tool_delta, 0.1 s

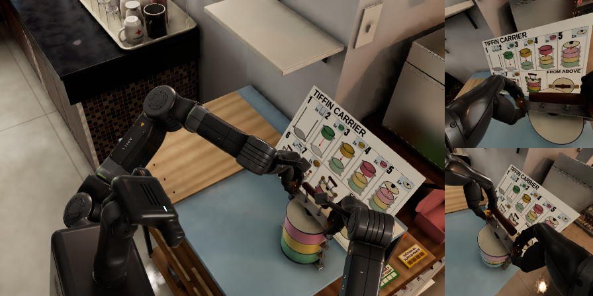R 272 890 590, -26 96 14, 46 0 89, 18, tips 15 30 124, 24 61 126, 7 65 125, -10 40 63, -21 39 56. L 193 892 712, 26 96 -13, -46 1 -89, 19, tips 15 -31 124, 24 -65 125, 6 -64 125, -10 -40 63, -21 -39 57. Base. Camera 1088, 1 73 69, 100 -1 0

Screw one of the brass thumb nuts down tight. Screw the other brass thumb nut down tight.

R499500500491500532485t502519494i499491497m499492497r500500498l500500498 L501499500490500532485t502484495i498508498m499508497r500500498l501499497 B500500500
